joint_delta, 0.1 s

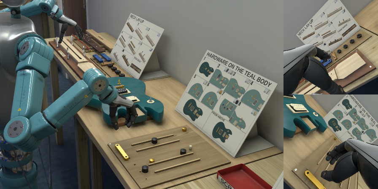R joints -30 39 67 133 73 -88 -5, 278 -484 963, 0 1 -100, 100 1 0, 29, tips 15 25 125, 24 69 126, 7 69 126. L joints 51 77 -25 137 68 -87 51, 420 318 1049, 0 0 -100, -100 0 0, 96, tips 15 12 123, 21 -106 124, 4 -106 125. Torso joints 287. Base. Camera -294 -1509 1612, 49 77 -41, 85 -53 1

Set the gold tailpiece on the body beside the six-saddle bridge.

R492449478487432535503500t500500500 L501499500500500499500500
